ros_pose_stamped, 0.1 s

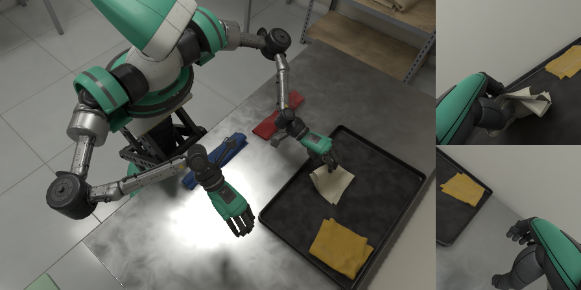R 561 -164 175, 9 0 -100, 100 0 9, 73, tips 15 3 124, 21 90 125, 4 91 125, -12 91 122, -27 89 109. L 645 214 64, 60 2 -80, -80 -5 -60, 0, tips 16 -46 121, 20 -60 125, 4 -59 125, -13 -54 122, -28 -56 109. Base. Camera 776 -465 1042, -39 42 -82, 73 68 0
right_pose: {position: {x: 0.5610, y: -0.1639, z: 0.1751}, orientation: {x: 0.707, y: 0.706, z: 0.031, w: 0.030}}
right_gripper: {position: 0.0729}
right_thumb: {thumb_x: 0.0150, thumb_y: 0.0028, thumb_z: 0.1242}
right_index: {index_x: 0.0211, index_y: 0.0904, index_z: 0.1254}
right_middle: {middle_x: 0.0041, middle_y: 0.0910, middle_z: 0.1255}
right_ring: {ring_x: -0.0123, ring_y: 0.0911, ring_z: 0.1218}
right_little: {little_x: -0.0266, little_y: 0.0890, little_z: 0.1091}
left_pose: {position: {x: 0.6454, y: 0.2141, z: 0.0638}, orientation: {x: -0.690, y: 0.652, z: -0.222, w: 0.223}}
left_gripper: {position: 0.0000}
left_thumb: {thumb_x: 0.0161, thumb_y: -0.0460, thumb_z: 0.1210}
left_index: {index_x: 0.0199, index_y: -0.0602, index_z: 0.1253}
left_middle: {middle_x: 0.0043, middle_y: -0.0587, middle_z: 0.1247}
left_ring: {ring_x: -0.0127, ring_y: -0.0541, ring_z: 0.1220}
left_little: {little_x: -0.0276, little_y: -0.0560, little_z: 0.1093}
base: {forward: 0.0000, left: 0.0000, turn_left: 0.000}

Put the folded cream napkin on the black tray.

right_pose: {position: {x: 0.5611, y: -0.1641, z: 0.1750}, orientation: {x: 0.707, y: 0.706, z: 0.031, w: 0.030}}
right_gripper: {position: 0.0731}
right_thumb: {thumb_x: 0.0150, thumb_y: 0.0027, thumb_z: 0.1242}
right_index: {index_x: 0.0211, index_y: 0.0905, index_z: 0.1254}
right_middle: {middle_x: 0.0041, middle_y: 0.0912, middle_z: 0.1255}
right_ring: {ring_x: -0.0124, ring_y: 0.0909, ring_z: 0.1218}
right_little: {little_x: -0.0277, little_y: 0.0929, little_z: 0.1077}
left_pose: {position: {x: 0.6395, y: 0.2142, z: 0.0551}, orientation: {x: -0.691, y: 0.658, z: -0.214, w: 0.210}}
left_thumb: {thumb_x: 0.0186, thumb_y: -0.0636, thumb_z: 0.1122}
left_index: {index_x: 0.0198, index_y: -0.0449, index_z: 0.1193}
left_middle: {middle_x: 0.0046, middle_y: -0.0526, middle_z: 0.1219}
left_ring: {ring_x: -0.0127, ring_y: -0.0540, ring_z: 0.1220}
left_little: {little_x: -0.0275, little_y: -0.0560, little_z: 0.1094}
base: {forward: -0.0001, left: 0.0002, turn_left: 0.000}
